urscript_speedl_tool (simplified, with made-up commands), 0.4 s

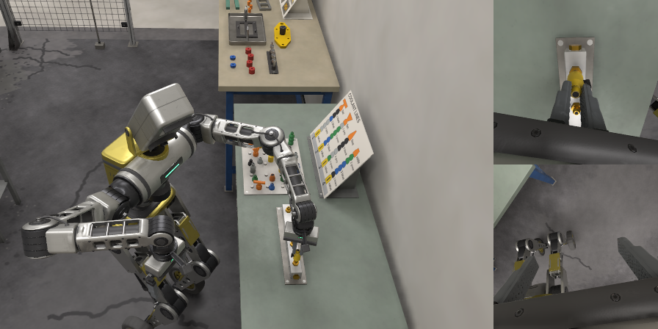R -177 1099 677, 0 100 0, -50 0 -86, 110. L 223 1303 918, 0 100 0, -98 0 21, 14. Base. Camera 2193, 2 70 72, 100 -3 0

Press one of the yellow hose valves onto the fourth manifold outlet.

right: speedl(in_tool([0.000, 0.000, 0.000, 0.00, 0.00, 0.00]), a=5)
right: rq_move(0)
left: speedl(in_tool([0.001, 0.000, 0.034, 0.00, 0.00, 0.00]), a=5)
left: rq_move(255)
set_base([0.000, 0.000, 0.000])
